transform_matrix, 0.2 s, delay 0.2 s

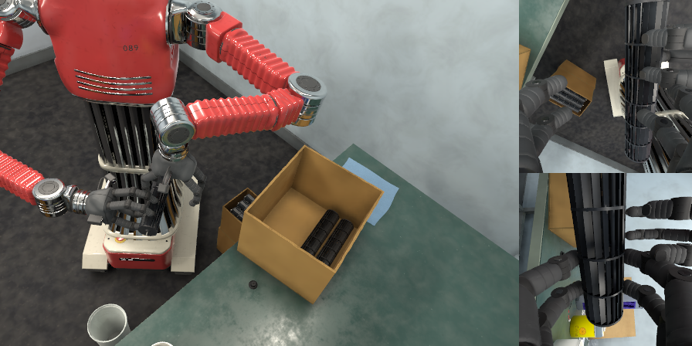R 485 149 152, 10 99 -1, 1 1 100, 37, tips 18 -30 146, 18 23 146, -18 24 146, -18 -30 146. L 453 207 199, -2 -1 -100, -19 -98 1, 98, tips 15 68 144, 18 -46 146, -18 -44 145, -18 43 144. Camera 991 291 959, -62 12 -77, 3 99 14
right matrix: -0.995 0.013 0.103 0.485 0.103 0.005 0.995 0.149 0.012 1.000 -0.007 0.152; gripper: 0.037; thumb: 0.018 -0.030 0.146; index: 0.018 0.023 0.146; middle: -0.018 0.024 0.146; ring: -0.018 -0.030 0.146
left matrix: 0.981 -0.193 -0.019 0.453 -0.193 -0.981 -0.009 0.207 -0.017 0.013 -1.000 0.199; gripper: 0.098; thumb: 0.015 0.068 0.144; index: 0.018 -0.046 0.146; middle: -0.018 -0.044 0.145; ring: -0.018 0.043 0.144

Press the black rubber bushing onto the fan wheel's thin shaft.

right matrix: -0.972 -0.219 0.087 0.477 0.085 0.020 0.996 0.149 -0.220 0.975 -0.001 0.153; gripper: 0.022; thumb: 0.018 0.002 0.133; index: 0.018 -0.017 0.124; middle: -0.018 -0.017 0.124; ring: -0.018 0.012 0.127
left matrix: 0.975 -0.221 0.003 0.518 -0.221 -0.975 0.001 0.259 0.002 -0.002 -1.000 0.163; gripper: 0.055; thumb: 0.018 0.040 0.142; index: 0.018 -0.028 0.130; middle: -0.018 -0.025 0.130; ring: -0.018 0.025 0.131
